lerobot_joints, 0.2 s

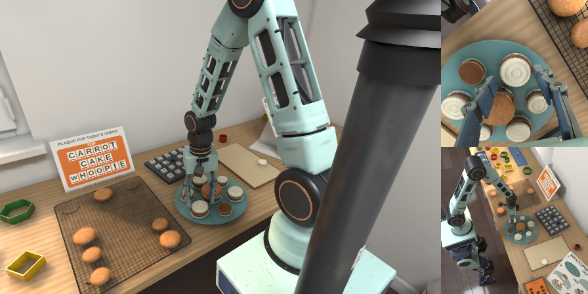R joints 2 26 4 130 -4 23 26, 395 13 72, 1 0 -100, 35 94 1, 64. Torso joints 426. Base. Camera -157 360 647, 69 -53 -50, -59 -80 3
{"j1.pos": 1.9, "j2.pos": 26.1, "j3.pos": 4.2, "j4.pos": 130.1, "j5.pos": -4.3, "j6.pos": 23.2, "j7.pos": 26.2, "grip.pos": 46, "t1.pos": 425.6, "forward.pos": 0.0, "left.pos": 0.0, "turn_left.pos": 0.0}

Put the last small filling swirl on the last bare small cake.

{"j1.pos": 5.4, "j2.pos": 23.1, "j3.pos": 4.2, "j4.pos": 128.5, "j5.pos": -3.4, "j6.pos": 28.1, "j7.pos": 23.7, "grip.pos": 46, "t1.pos": 425.6, "forward.pos": 0.0, "left.pos": -0.1, "turn_left.pos": 0.0}
